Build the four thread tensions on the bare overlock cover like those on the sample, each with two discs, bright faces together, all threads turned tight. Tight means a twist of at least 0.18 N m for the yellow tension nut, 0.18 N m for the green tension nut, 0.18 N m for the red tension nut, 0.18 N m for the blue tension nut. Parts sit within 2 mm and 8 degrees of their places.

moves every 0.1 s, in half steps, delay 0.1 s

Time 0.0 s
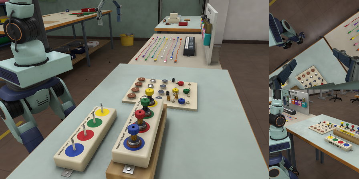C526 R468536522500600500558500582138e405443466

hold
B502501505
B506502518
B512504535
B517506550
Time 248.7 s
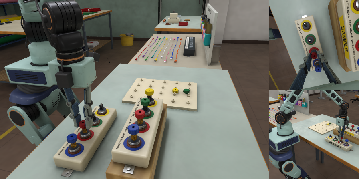C526 R463579362500600500595500470024e417456415

R500500498500530500500
R500500498500530500500
R500500498498530500500
R500500500498530500500
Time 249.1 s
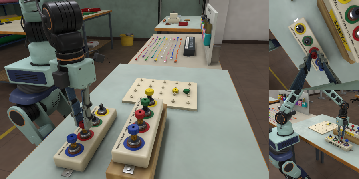C526 R463579362500600501587500451024e418456416

R500500500500530500500
R500500500500498500500
hold
R500500500500494500500
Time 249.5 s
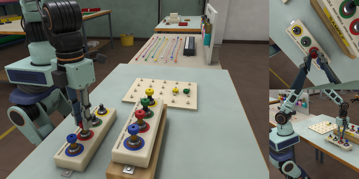C526 R462579362500600500581500441024e419456417

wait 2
R500500500500504500500
R500500500500508500500
R500500500500508500500
R500500500500506500500
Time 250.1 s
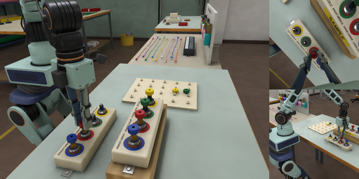C526 R462579362500600500580500440024e419456417

hold
hold
R500500500500502500510
hold
hold
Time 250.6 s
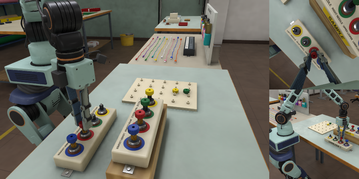C526 R462579362500600500579500439025e419456417

R500500500500502500500
hold
hold
R500484500
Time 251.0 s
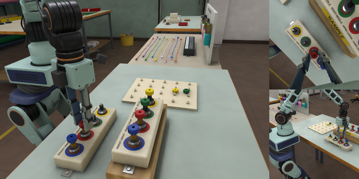C526 R462579362500600500578500438034e419456417

R502468502500498500500
R505456505500484500500
R510452508500470500500
R519452513500466500500
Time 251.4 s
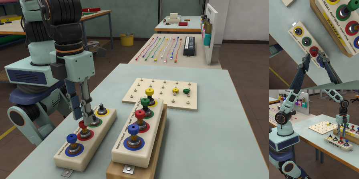C526 R463573363500600500581500442034e418454420

R526458520500464500500
R533466527500462500500
R538472530500462500500
R540476529500464502500
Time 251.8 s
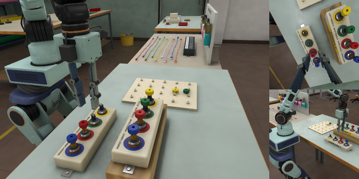C526 R468563367500600499594499467034e417451425

R542480531502464500500
R542484533502464500500
R542486533500464500500e504502499
R542490533500464500500
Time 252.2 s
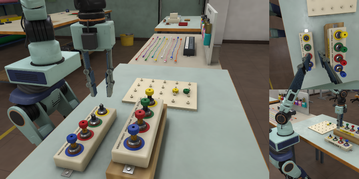C526 R477559374500600500600500494034e419451427

R542492531500466500500
R544492533500466500500
R545494535500464500500
R542496533500464500500
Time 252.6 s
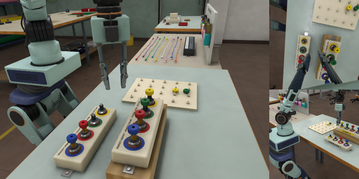C526 R487557381500600500598500521034e421451426

R544496533502462500500
R545498535502464500500
R545500535500464498500
R543500535500464500500
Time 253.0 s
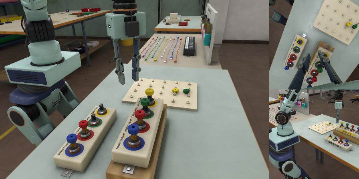C526 R497556389500600500588500548034e425453426

R542500533500464500500
R544502533500464498500
R544504533500464500500
R544504533500464500500
